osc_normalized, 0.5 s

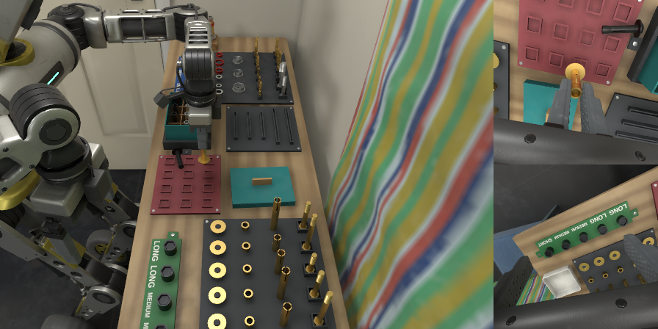R 342 -307 270, 0 0 -100, 0 100 0, 110. L 423 51 130, 0 -2 -100, -21 98 -2, 13. Base. Camera 619 -617 777, -9 68 -72, 99 17 4

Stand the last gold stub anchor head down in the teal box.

[0.000, 0.000, 0.000, 0.000, 0.000, 0.000, -1.00, -0.204, 0.626, 0.196, -0.041, -0.014, 0.002, 0.86, 0.000, 0.000, 0.000]
